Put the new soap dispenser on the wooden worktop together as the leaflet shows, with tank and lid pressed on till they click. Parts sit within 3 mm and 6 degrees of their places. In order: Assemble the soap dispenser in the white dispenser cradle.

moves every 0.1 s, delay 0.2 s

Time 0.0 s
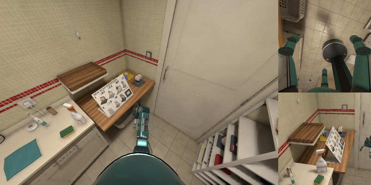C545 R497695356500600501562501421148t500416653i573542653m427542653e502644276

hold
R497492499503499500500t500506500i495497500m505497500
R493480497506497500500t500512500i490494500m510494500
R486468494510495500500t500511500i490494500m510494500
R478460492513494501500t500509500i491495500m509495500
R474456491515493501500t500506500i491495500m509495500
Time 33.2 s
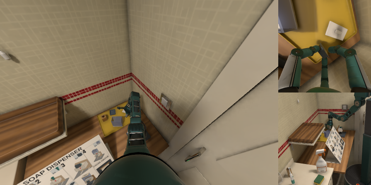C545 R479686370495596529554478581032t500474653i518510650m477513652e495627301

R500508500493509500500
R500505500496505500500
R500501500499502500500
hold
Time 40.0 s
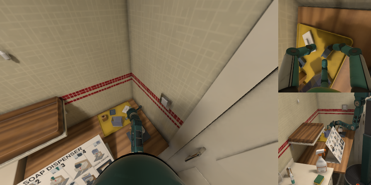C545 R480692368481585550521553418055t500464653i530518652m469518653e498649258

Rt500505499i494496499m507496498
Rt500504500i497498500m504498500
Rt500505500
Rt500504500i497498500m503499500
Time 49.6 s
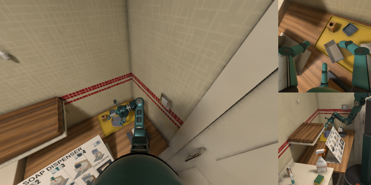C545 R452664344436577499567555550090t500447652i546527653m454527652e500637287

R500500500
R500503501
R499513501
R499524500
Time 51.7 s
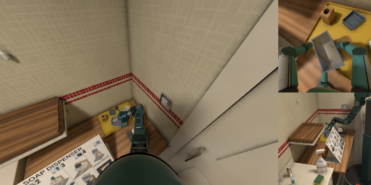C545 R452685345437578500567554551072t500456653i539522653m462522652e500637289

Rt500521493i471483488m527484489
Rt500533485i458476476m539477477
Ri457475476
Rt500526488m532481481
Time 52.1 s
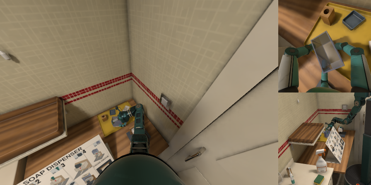C545 R452685345437578500567554551059t500463652i536521653m470517651e500637289

Rt500521490m526485484
hold
hold
R500495500
R500490500
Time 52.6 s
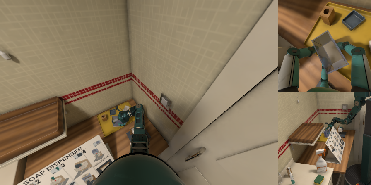C545 R452685345437578500567554551049t500472649i539522653m478513648e500637289

R499486502501500500500
R498484506503500501500
R497483516508498501500
R496485525513497500500
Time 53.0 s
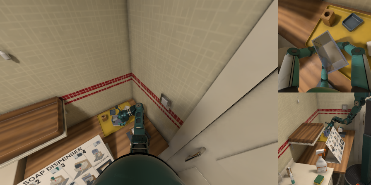C545 R452681345437578500567554551049t500472649i539522653m478513648e500637288

R496488531516495498500
R497491533518493496500
R499493533520491494500
R500495531521489493500
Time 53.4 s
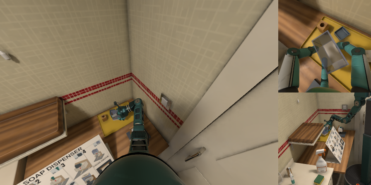C545 R451675355437577511564544563049t500473649i539522653m478513648e499633294

R502496528521487491500
R503497525520486490500
R503498521519484489500
R504498517518483489500
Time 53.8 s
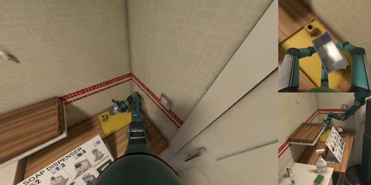C545 R451673369442578525555515582049t500473649i539522653m478513648e497624304

R505497514516482489500
R505497512514481489500
R505497510513480488500
R505497507512480488500
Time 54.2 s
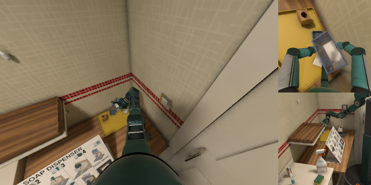C545 R453672377447579532532483593049t500473649i539522653m478513648e494617310

R506496505511480488500
R506497504510479488500
R507496503509478488500
R508496502508478488500
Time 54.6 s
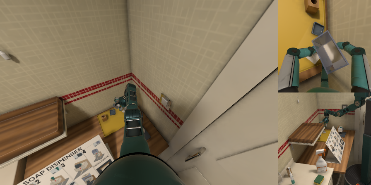C545 R455671381452582531497463593049t500473649i539522653m478513648e491611314

R509496500506478488500
R509496499505478487500
R510494499504477487500
R510494498503477487500
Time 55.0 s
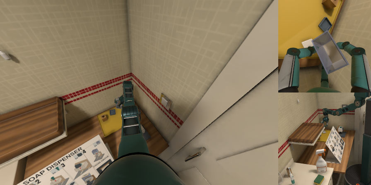C545 R459670381457587525460456581049t500473649i539522653m478513648e487607316

R511494497502478487500
R511493496501478486500
R512492496500478486500
R512491496499478486500
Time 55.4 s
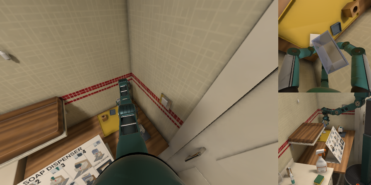C545 R464667380467593516427464558049t500473649i539522653m478513648e484604317

R512490495498478485500
R513489494498478485500
R512489493497479484500
R512488492496479484500
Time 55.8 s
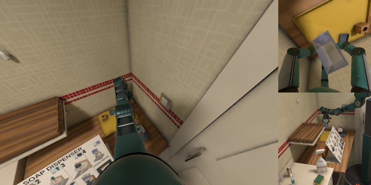C545 R470663378484599506406483530049t500473649i539522653m478513648e479604316

R512487491495480484500
R511486489495480483500
R509485486494481483500
R509485482494481482500
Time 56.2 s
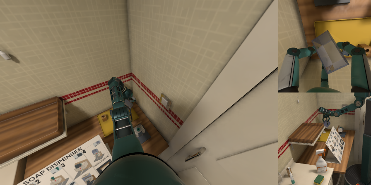C545 R476658375508600499400508498049t500473649i539522653m478513648e475608313

R509485478494481483500
R508486473494481483500
R509488466494480483500
R510491458494479484500
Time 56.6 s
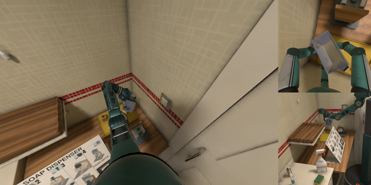C545 R481651367534594497411531468049t500473649i539522653m478513648e472617304

R513493452496479486500
R516495449497479489500
R518498449499480492500
R518500453501480494500
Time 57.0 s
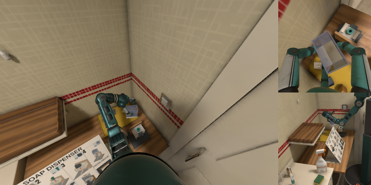C545 R486646350555584505434546440049t500473649i539522653m478513648e474634285

R516504461501482497500
R512508470501486499500
R507512484501492499500
R502513495
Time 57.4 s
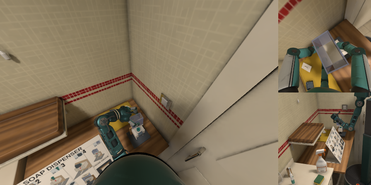C545 R494646330558578523459552425049t500473649i539522653m478513648e486648260

R500509500
hold
hold
hold
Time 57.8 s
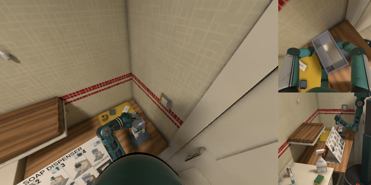C545 R496651326556578528466553423049t500473649i539522653m478513648e492650252

R501504501499500501500
R501508502
R501509502
R500508500500500501500
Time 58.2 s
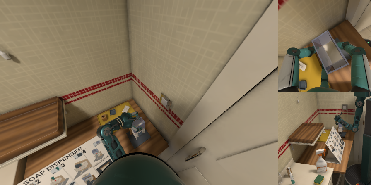C545 R496651326556578527465552422049t500473649i539522653m478513648e492650252

R500506499
R500505500
R500504500
R500503500
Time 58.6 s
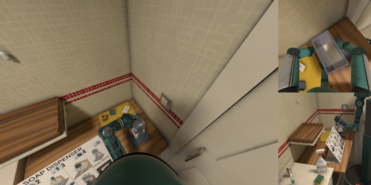C545 R496655326555579527465552422049t500473649i539522653m478513648e493650251

hold
hold
R501503500
R502506501
R502509501
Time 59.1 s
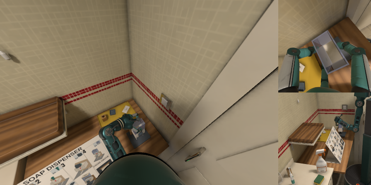C545 R496656327555579527465552422048t500473649i539522653m478513648e493650250

R503511501
R504513501
R504513501t500519491
R504513501
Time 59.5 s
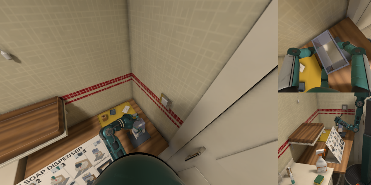C545 R496657328555578528465552422047t500474648i539523653m479512648e494650251

Ri454473476
R503509500
R502504500m525486486
R502501499
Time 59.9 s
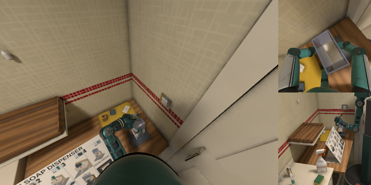C545 R496657328556578527465552422047t500475648i540523652m479512647e494650251

R501499499
R501499499
hold
hold
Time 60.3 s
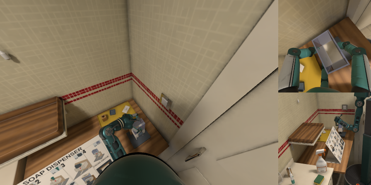C545 R496657327555579527465551421047t500475648i540523653m479512648e493650250

R501497499
R501496499
R501496499
hold
Rt500517492
